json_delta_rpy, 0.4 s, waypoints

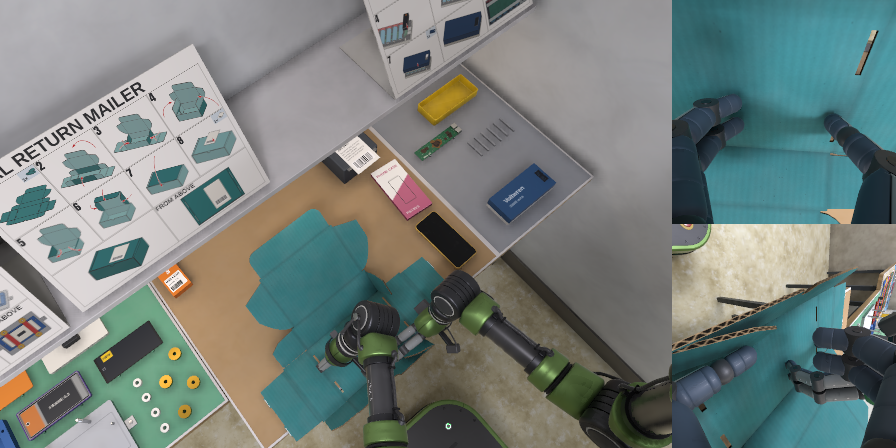R 375 -63 855, 3 77 -64, 1 64 77, 45, tips 0 -31 129, 12 31 130, -12 31 130. L 462 34 822, 14 -2 -99, 0 100 -2, 74, tips 0 46 145, 12 -45 146, -12 -44 147. Base. Camera 267 145 2052, 34 -23 -91, -62 -78 -4

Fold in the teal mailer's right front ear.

{"right": {"position": {"x": 21.9, "y": -27.0, "z": 14.6}, "rotation": {"roll": -0.7, "pitch": 0.3, "yaw": -8.4}, "grip": 0.27, "thumb": {"thumb_x": 0.0, "thumb_y": 7.6, "thumb_z": 0.5}, "index": {"index_x": 0.0, "index_y": -8.0, "index_z": 0.0}, "middle": {"middle_x": 0.0, "middle_y": -8.0, "middle_z": 0.0}}, "left": {"position": {"x": -3.3, "y": 2.7, "z": -7.3}, "rotation": {"roll": -3.8, "pitch": 0.1, "yaw": 0.0}, "grip": 0.62, "thumb": {"thumb_x": 0.0, "thumb_y": 1.5, "thumb_z": 0.3}, "index": {"index_x": 0.0, "index_y": -4.6, "index_z": 2.4}, "middle": {"middle_x": 0.0, "middle_y": -0.3, "middle_z": 0.0}}}
